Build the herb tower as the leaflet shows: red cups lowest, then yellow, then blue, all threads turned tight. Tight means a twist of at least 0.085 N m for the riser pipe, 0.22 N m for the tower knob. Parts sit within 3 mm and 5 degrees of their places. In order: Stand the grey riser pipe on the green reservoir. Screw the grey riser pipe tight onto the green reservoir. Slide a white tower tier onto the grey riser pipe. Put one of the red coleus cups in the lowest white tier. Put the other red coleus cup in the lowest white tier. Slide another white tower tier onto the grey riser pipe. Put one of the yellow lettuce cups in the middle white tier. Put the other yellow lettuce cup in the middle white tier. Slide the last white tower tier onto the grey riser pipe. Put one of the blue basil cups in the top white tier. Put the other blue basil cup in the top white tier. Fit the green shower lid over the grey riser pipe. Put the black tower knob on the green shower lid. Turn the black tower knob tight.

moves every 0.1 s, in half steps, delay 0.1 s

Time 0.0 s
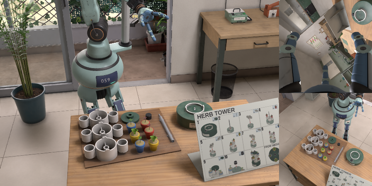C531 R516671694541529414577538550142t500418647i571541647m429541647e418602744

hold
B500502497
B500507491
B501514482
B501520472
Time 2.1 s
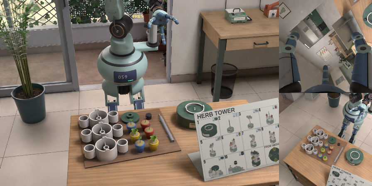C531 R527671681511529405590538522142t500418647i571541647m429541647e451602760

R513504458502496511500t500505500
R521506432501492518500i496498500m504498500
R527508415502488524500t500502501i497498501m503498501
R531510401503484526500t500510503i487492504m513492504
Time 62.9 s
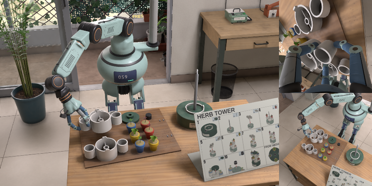C531 R425758600549586485444544570048t500470645i529516646m471517646e431669682

R554464529
R569456539502504499500
R578450543
R579450545502502499500t500519492i470488486
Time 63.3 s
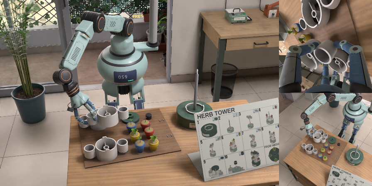C531 R440749608548586484445544571048t500471645i529516646m471517646e440650687

R583448544502502499500
R584446546502502499500
R581448545502502499500
R581448545502504499500
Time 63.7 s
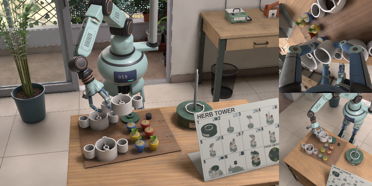C531 R456739617548586483447544572048t500470645i529517646m471517646e451633696

R581448545
R581448545502502499500
R581448545502502499500
R580448544502502499500
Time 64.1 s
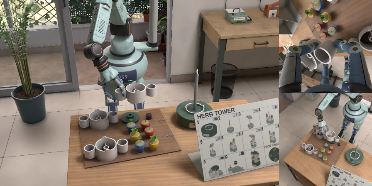C531 R473728627547586482448543574048t500471645i529517646m471517646e461621707

R581448545502502499500
R581448545502504499500t500519493i469489486m528484487
R581448545
R581448545502502499500
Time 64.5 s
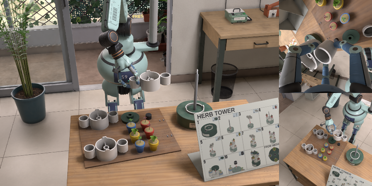C531 R494716638546587481450543575048t500471645i528517646m471517646e468612721

R581450545503502498500
R580450544503502498500
R580448544502502499500
R580448546502504499500m530484486
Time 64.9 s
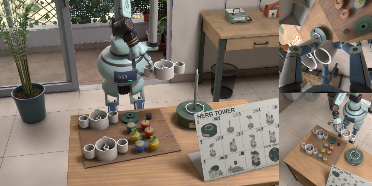C531 R512705647545587481452542577049t500471645i528518646m470517646e472606733

R578450543
R570456538501502497500
R553466527
R534476520
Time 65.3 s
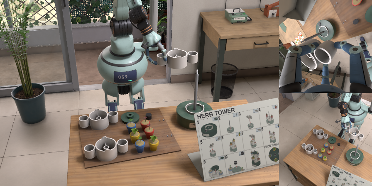C531 R526696655545587481453542578048t500471645i528518646m470518646e473604742

R518488511502500499500
Rt500518493m530485486
R502498499
R500498500
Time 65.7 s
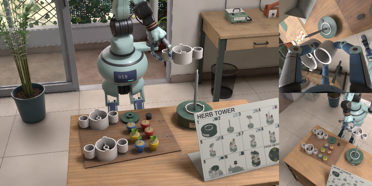C531 R529694657545587481453541578049t500471645i528518646m470518646e473603743

hold
hold
hold
R513500486
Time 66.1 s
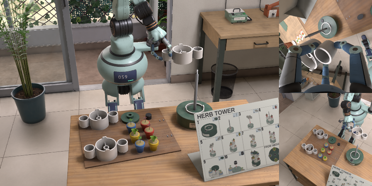C531 R529694657545587481453541578049t500471645i528518646m470518646e473603743

R530502471499498498500
R549506453t500517493i469488485m531485485
R563506441498496501500
R564508438498496501500
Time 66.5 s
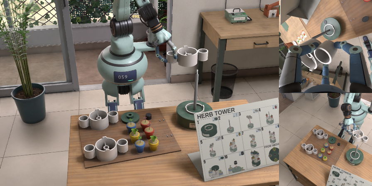C531 R539695647545587482452541577049t500471645i528518646m471518646e478607733

R555512448497496499500
R534526467
R514542485
R502548496
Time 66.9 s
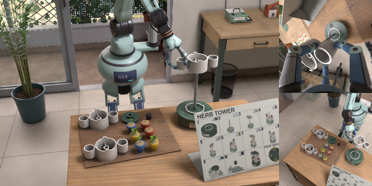C531 R547702639545587482450542576049t500471645i528518646m471518646e484612723

R500550500
R500554500
R500560500
R500572500
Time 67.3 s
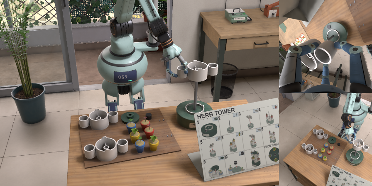C531 R547715639545587481450542576049t500471645i528518646m471518646e486615719

R500578500
R500584500t500516494m531486485
R500586500
R500584500
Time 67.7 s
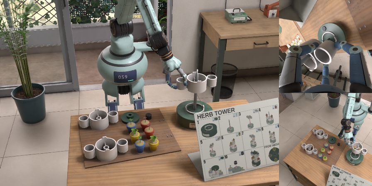C531 R547732639545587482450542576049t500471645i528518646m471518646e489621711

R500582500
R498582501
R500578500
R500562500
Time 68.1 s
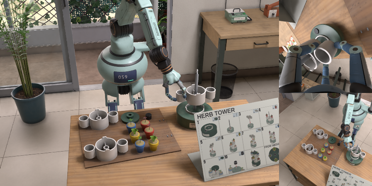C531 R547751639545587482450542576049t500471645i528518646m471518646e493629702

R500544500
R500530500501500497500
R500524500
R500514500
